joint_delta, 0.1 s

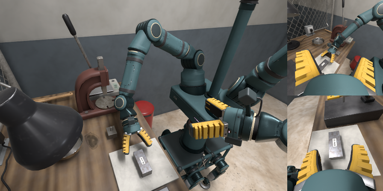R joints -14 58 2 96 67 36 46, 549 157 62, 0 83 -56, 100 1 0, 69. L joints 29 0 -8 123 61 74 49, 430 281 316, 49 -83 -27, -86 -50 0, 87. Torso joints 100. Camera 699 489 597, -35 -72 -60, -91 41 5

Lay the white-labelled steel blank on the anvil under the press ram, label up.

R500531512483514483484499 L500500500500500500500501
